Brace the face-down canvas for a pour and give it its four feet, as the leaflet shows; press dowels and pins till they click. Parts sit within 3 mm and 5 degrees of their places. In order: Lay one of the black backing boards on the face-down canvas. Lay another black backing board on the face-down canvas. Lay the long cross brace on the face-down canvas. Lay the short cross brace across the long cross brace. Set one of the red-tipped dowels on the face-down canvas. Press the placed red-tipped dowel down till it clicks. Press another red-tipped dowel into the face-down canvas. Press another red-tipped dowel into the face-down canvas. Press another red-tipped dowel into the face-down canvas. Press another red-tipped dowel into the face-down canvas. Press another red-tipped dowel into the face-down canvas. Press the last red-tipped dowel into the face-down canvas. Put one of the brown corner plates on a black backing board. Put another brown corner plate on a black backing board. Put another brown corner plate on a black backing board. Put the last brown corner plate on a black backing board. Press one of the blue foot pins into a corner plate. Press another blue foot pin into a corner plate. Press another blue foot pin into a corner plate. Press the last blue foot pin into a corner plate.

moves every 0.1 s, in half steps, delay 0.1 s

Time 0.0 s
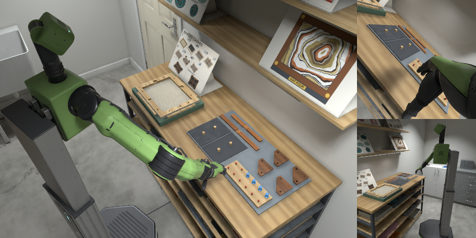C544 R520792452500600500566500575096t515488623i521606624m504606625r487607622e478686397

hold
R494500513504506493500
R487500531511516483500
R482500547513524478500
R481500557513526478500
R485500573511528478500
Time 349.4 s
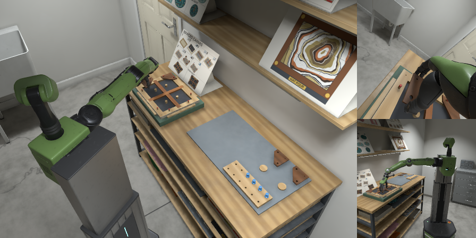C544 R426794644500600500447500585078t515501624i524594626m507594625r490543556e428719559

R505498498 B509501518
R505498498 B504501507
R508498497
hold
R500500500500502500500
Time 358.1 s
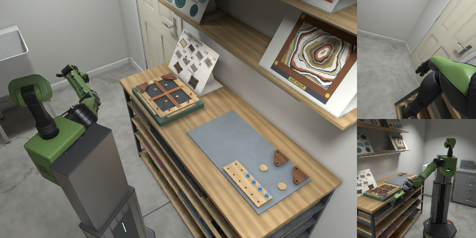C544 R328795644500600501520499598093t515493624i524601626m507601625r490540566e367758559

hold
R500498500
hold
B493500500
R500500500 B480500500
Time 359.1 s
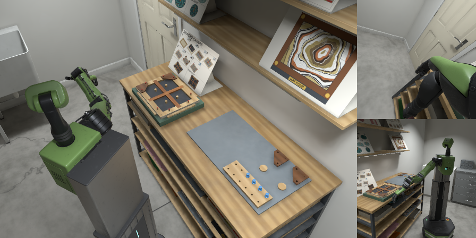C544 R348794632500600500520500598093t515493624i524601626m507601625r490540566e382757549

B442500500
B448500500
B457500500
B469500500
B482500500
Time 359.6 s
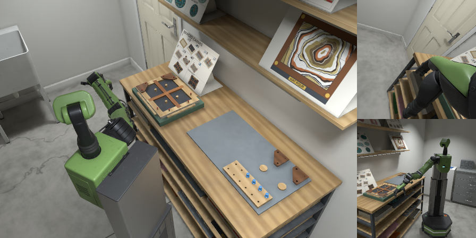C544 R373794618500600500520500598093t515493624i524601626m507601625r490540566e408757534

B493500498
B493500491
B486500481
B477501470
R511494498 B469501460
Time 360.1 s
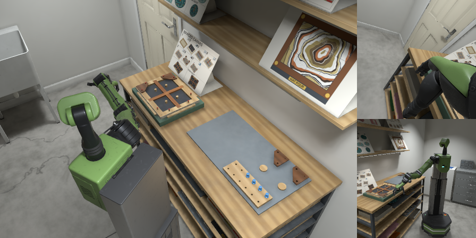C544 R385795617501600500523500597093t515493624i524601626m507601625r490540566e418757531

R509496499 B461502452
B454502445
B449503438
R503496496 B445503432
R505496497500502500500 B441504427
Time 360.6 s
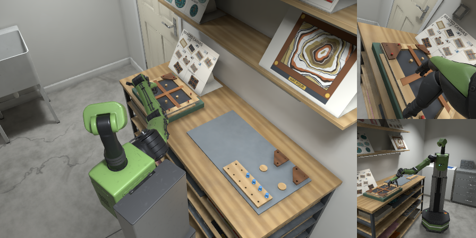C544 R457795604501600500546500589093t515493624i524601626m507601625r490540566e470757512

B437504424
B436504422
R498498498 B436505421
R500498498 B437505421
B438504426
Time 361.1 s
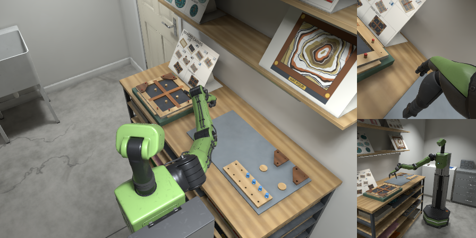C544 R533795569500600500569500573093t515493624i524601626m507601625r490540566e515757482

B441504430
B446504433
B451503440
R497500503 B457503449
R495500502 B464502456
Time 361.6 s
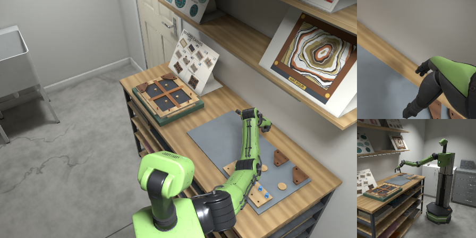C544 R593794519500600500585500553093t515493624i524601626m507601625r490540566e554757437

R496500502 B471502466
R495502503 B479501476
B487501486
R494502506500498500500
hold
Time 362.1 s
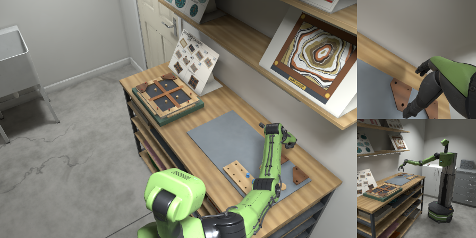C544 R612794494500600500590500544093t515493624i524601626m507601625r490540566e568757413

hold
hold
R502498496500500500500
hold
hold
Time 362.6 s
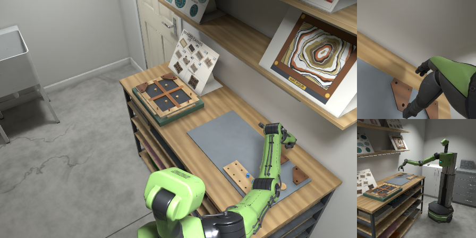C544 R612794495500600500589500545093t515493624i524601626m507601625r490540566e568757413

hold
R506522494498494497500 B500500500
R513546490496490493500
R511562491498492497500
R503566498
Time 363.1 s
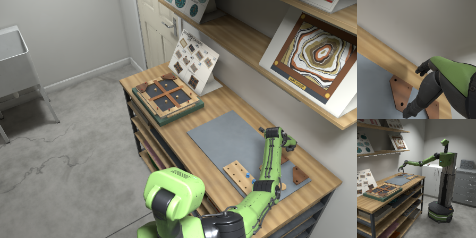C544 R614803493503600498587498549093t515493624i524601626m507601625r490540566e568760411

R498556501501498502500
R499542498501500502500
R501530497
R499522498501500502500
R498514501
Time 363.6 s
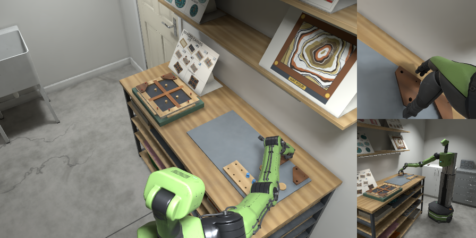C544 R614814493501600499587500550093t515493624i524601626m507601625r490540566e566762411

R500510500
hold
hold
hold
Rt500507500i500495500m500495500
hold
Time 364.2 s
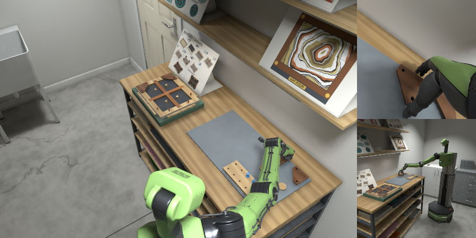C544 R614816493501600499587500550093t515493624i524600626m507601625r490540566e566762411

Rm500495500
Rt499506500i500496500m500495500
Rt499507500i500496500m500495500
Rt500503500i500501500m499500500
Rt501507501i500499500m500498500
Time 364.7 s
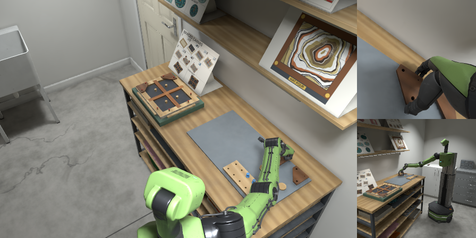C544 R614816493501600499587500550080t515500624i524594625m507595625r490540566e566762411

Rt501511501i500496501m500496500r500501498
Rt501514501i499493501m500493500r500500497
hold
R498494501i499493501m500492500r500500497
R498484501r500500497
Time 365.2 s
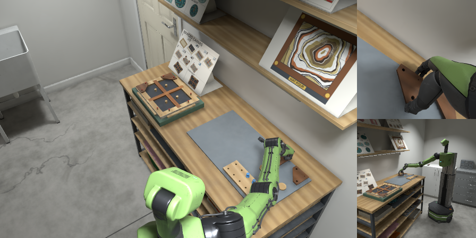C544 R614816493501600499587500550078t515502624i524595626m506595625r490540563e566762411

R502470499499500498500
R504458495498502497500m500493500r500500497
R514456485499512498500
R533460469498524501500
R545466459499532503500t500513501r500501498
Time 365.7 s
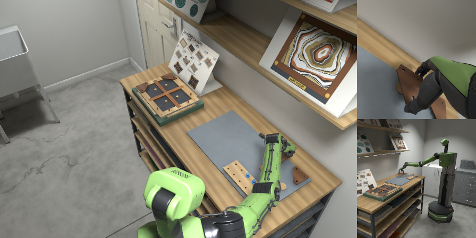C544 R615807492503600498589499546078t516501624i523595626m506595625r490540559e568761410

R548470455501534502500
R547470453501534502500
R546470452500534500500r500501499
R543468451500536500500
R540468450500536500500
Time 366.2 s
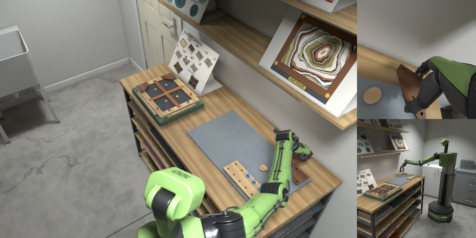C544 R629798478500600498599500513078t515501625i523595626m506595625r490542556e576756406

R530474461500528500500
R514488480
hold
hold
hold
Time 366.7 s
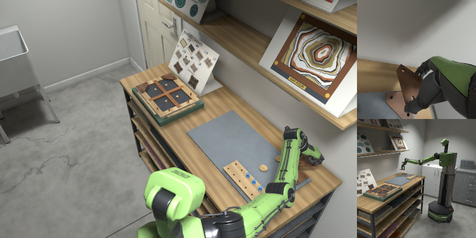C544 R634794472500600498600500497078t515501625i523595626m506595625r490542556e579754405

hold
B502500502
Rt499513500i500494501r500501499 B509500508
B520500516
B531501523
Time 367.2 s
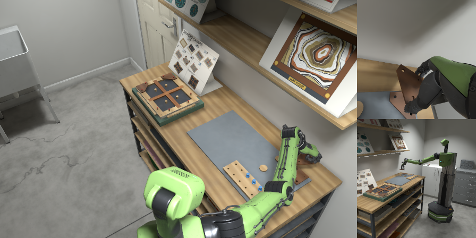C544 R631793476500600499600500499078t515501625i524595626m506595625r490543556e578754408

R493502508 B540501529
B547501535
R498500501 B554502541
B560502547
B564503550
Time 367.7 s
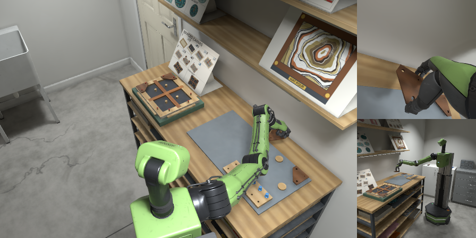C544 R604794520500600499599500513078t514501624i524595626m506595625r490543555e562754442

B566503553
R494500502 B566503553
B566503551
B563503550
R500498498t501513500 B558503546
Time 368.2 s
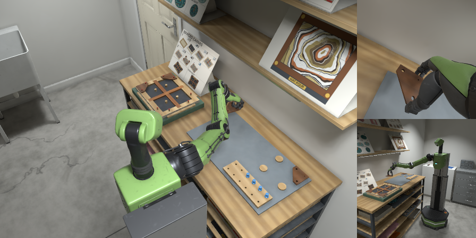C544 R554794576500600498595500532078t514501624i524595626m506595625r490543555e530754490

B553502541
R502496498502500500500 B546502535
B537501530
R502498498 B527501522
B518501513
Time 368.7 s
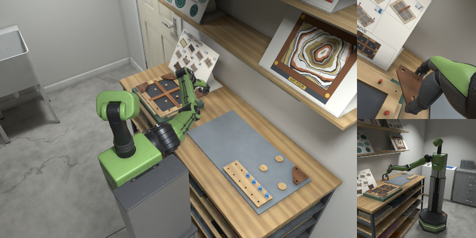C544 R511794610501600499589500546078t515501624i524595626m506595625r490543555e496754525

R506496496 B508501506
hold
R504498496
hold
hold
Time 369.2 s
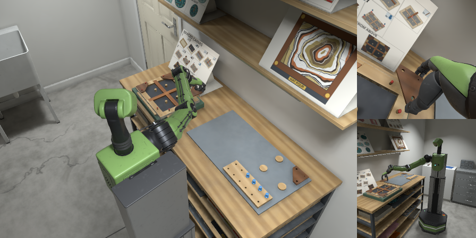C544 R509794612501600499589500546078t515501624i524595626m506595625r490543555e494754527

hold
R500498500500500500500t502513501
R502498498
hold
hold
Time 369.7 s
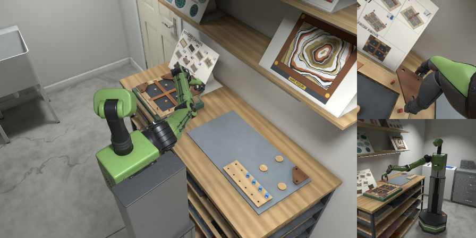C544 R508794612501600499588500547078t516501625i524595626m506595625r490543555e493754527

R478504495502496498500 B500500500
R462510489502494498500
R470522489
R488526494502498500500t499513500
R496518500
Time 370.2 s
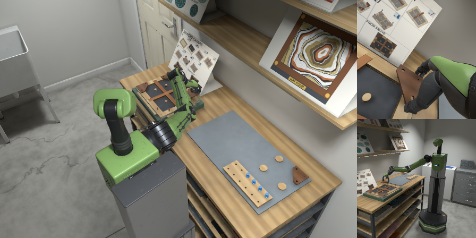C544 R503798610502600500587498549078t516501625i524595626m506595625r490543555e493759524

hold
hold
hold
R500502498498502500500
R502508496
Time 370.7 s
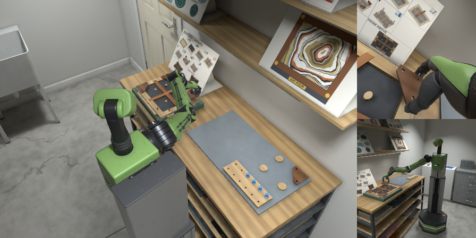C544 R503799610502600500587498549078t515501624i524595626m506595625r490543555e493759524

R502508498
R500508500
R500506500
R500506498
R500506500
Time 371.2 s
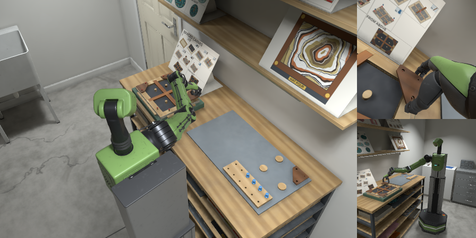C544 R503801610502600500587499549078t515501624i524595626m506595625r490543555e493760524

R500508500
hold
hold
hold
R498504500
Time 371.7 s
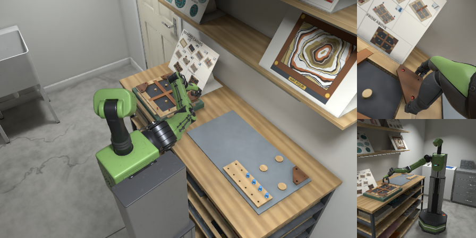C544 R503802610502600500587499549078t515502624i524595626m506595625r490543555e493760524

R498508500500502502500
R500510502
R500508502
R500504500
R500502500
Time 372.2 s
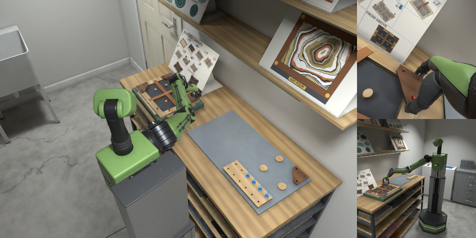C544 R503804610501600500588500548078t515502624i524595626m506595625r490543555e492760524

hold
hold
hold
Rt500506500i500497500m500496500
Rt501500500i500500501m500499500
Rt500499500i500502500m500502500
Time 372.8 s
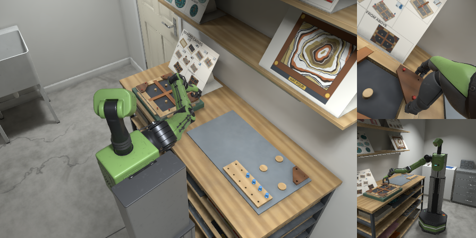C544 R503805610501600500588500548080t515500624i524595626m506595625r490543555e492760524

Rt500498500i500503500m500503500
Rt500497500i500504500m500504500
Rt500493500i500505499m500505500r500499503
Ri500502500m500503500r500499505
Rr500499505
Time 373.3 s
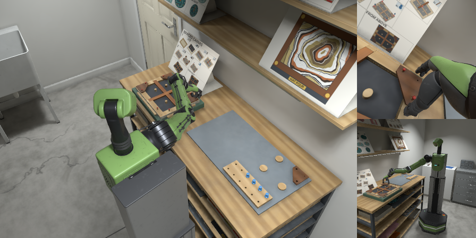C544 R503805610501600500588500548092t515493624i524599626m506601625r490542558e492760524

R498496500i500501499r500499505
R498488500r500499505
R500484500r500499505
R500488498r500499503
R500494498
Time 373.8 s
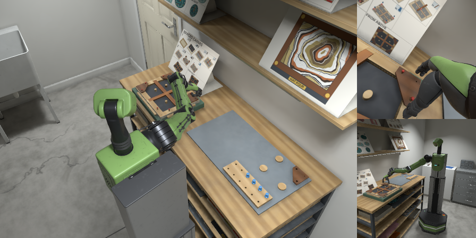C544 R503802610501600500588499548093t515492624i524600625m506601625r490541565e492760524

hold
R500498500
hold
hold
R498490500
R498480500500498498500
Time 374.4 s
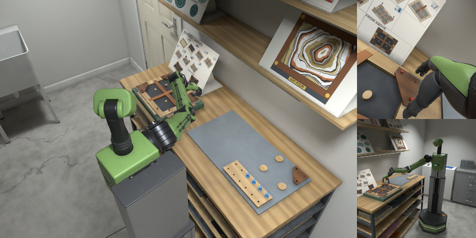C544 R503801610501600500588499548093t515492624i524600625m506601625r490540566e492759524

R492470502500496498500
R480468505500492500500
R458478511500482502500
R438492514498472502500
R428498516498468502500
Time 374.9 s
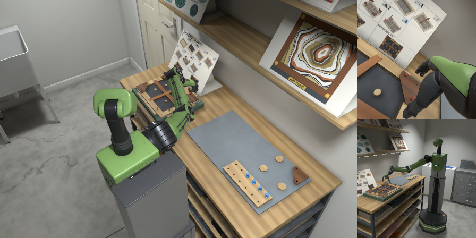C544 R495795612501600499580500560093t515492624i524600625m506601625r490540566e490759525

R426500516500468502500
R422500516500466502500
R420498514500466502500
R420498512500468502500
R418500512502468502500
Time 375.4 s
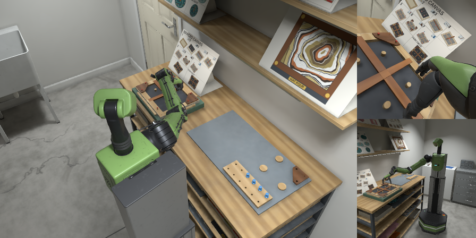C544 R476795616500600499560501580093t515492624i524600625m506601625r490540566e482761526

R416500510502466500500
R416498508500466500500
R416496506500468500500
R420498504502472500500
R452500501502482500500
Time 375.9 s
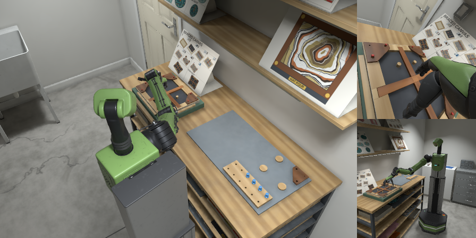C544 R451794618500600500530500595093t515492624i524600625m506601625r490540566e469762527

R484500502
hold
hold
hold
hold
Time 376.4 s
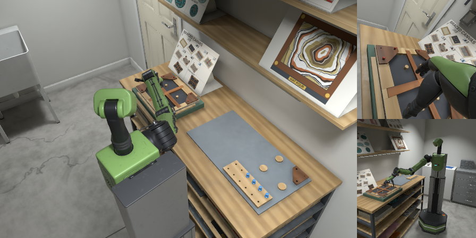C544 R449794619500600500528500596093t515492624i524600625m506601625r490540566e468762527

B497500498
B486500492
B472500483
B459501475
R508492492 B449501469
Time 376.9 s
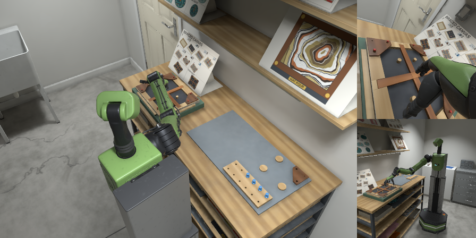C544 R466795610500600500532500595093t515492624i524600625m506601625r490540566e480762517

B443502467
B441502465
B444502467
B450501471
B460501477
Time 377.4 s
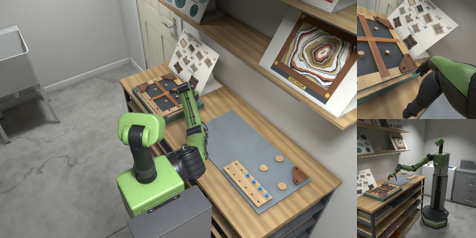C544 R508794580500600500544500590093t515492624i524600625m506601625r490540566e510762487

B472500483
R495504505 B487500492
B495500493
R495504505 B492500483
R502500500 B484501469
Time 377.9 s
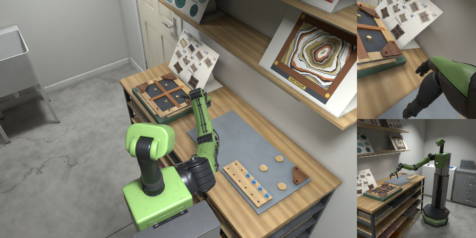C544 R519795572500600500548500588093t515492624i524600625m506601625r490540566e517761478

R510494491 B476501456
B469502447
R501498497 B464502438
B461502432
B459503429
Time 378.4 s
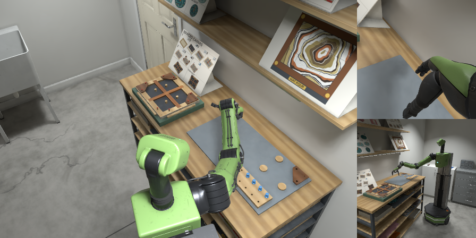C544 R564795543500600500564500577093t515492624i524600625m506601625r490540566e540762455

B458503426
B458503427
R499498498 B461503432
R497498500 B465502438
B469502448
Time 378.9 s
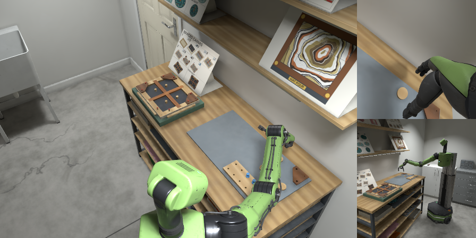C544 R614794490500600500583500556093t515492624i524600625m506601625r490540566e568761412

R497502503 B475501458
B482501469
R496500504 B490501482
hold
R497502506
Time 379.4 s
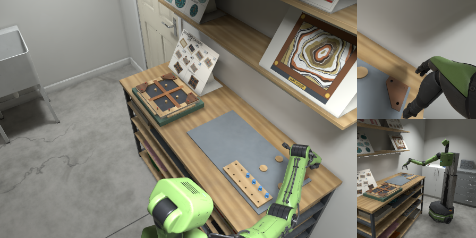C544 R630794463500600500589500546093t515492624i524600625m506601625r490540566e577761387

hold
hold
hold
hold
hold
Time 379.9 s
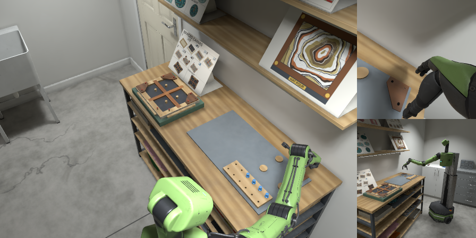C544 R630794464500600500589500546093t515492624i524600625m506601625r490540566e577761387

hold
R497524506499496499500
R498548509499490499500
R498564509
R499566504501498501500
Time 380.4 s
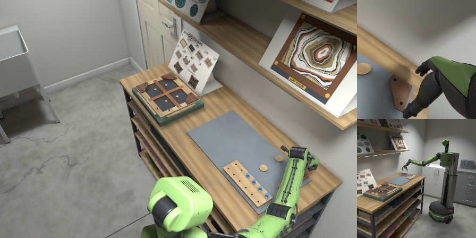C544 R630801465501600499587500550093t515492624i524600625m506601625r490540566e576762387

R500556500
R500542497
R499528499501500501500
R499522499
R499514501
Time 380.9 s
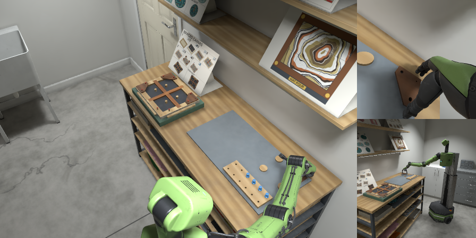C544 R630814465499600500586501550093t515492624i524600625m506601625r490540566e574764387

R500512500
hold
R499502499
hold
hold
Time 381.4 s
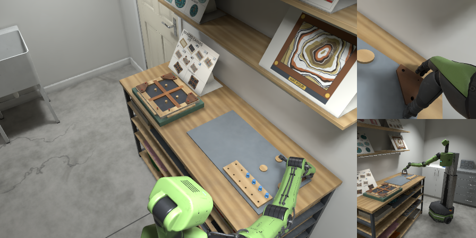C544 R630816465499600501586501550093t515492624i524600625m506601625r490540566e574765387

Rt500506500i500496500m500496500
Rt500507500i500495500m500495500
Rt500506500i500495500m500495500
Rt500506500i500495500m500495500
Rt500507500i500495500m500495500
Rt500502500i500501500m500495500
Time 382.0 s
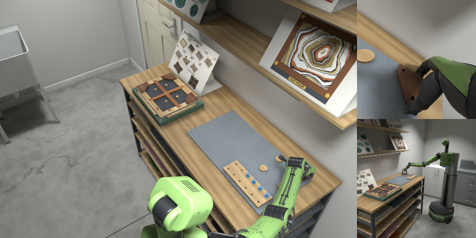C544 R630816465499600501586501550080t515499624i524594625m506595625r490540566e574765387

Rt500506501i500498500m500499500
Rt500510501i500496501m500497500r500500498
Rt500515501i500493501m500495500r500500497
Rm500494500
R500496500r500500497
R500488500r500500497
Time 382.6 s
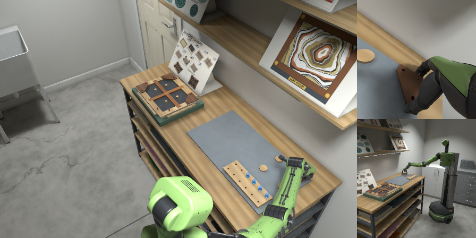C544 R630816465499600501586501550078t515501624i524594625m507595625r490540563e574765387

R500478500
R500476500r500500497
R500480500500502500500
hold
R500496500t501513501i499493501r500501498
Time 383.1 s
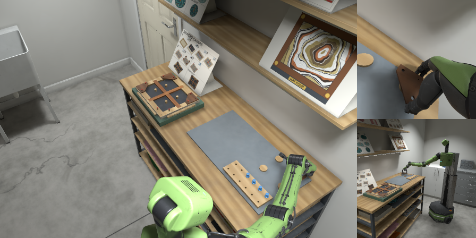C544 R630811465499600500587500550078t515501624i524594625m507595625r490540559e574764387

hold
hold
R500480500500502500500r500501499
R500464500
R500472500500502500500
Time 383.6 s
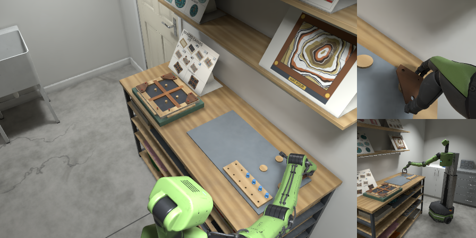C544 R630808465499600501587500549078t515501625i524594626m507595625r490542557e575764387

hold
hold
hold
R499494501
R499482501e500484500
R500466500e500468500
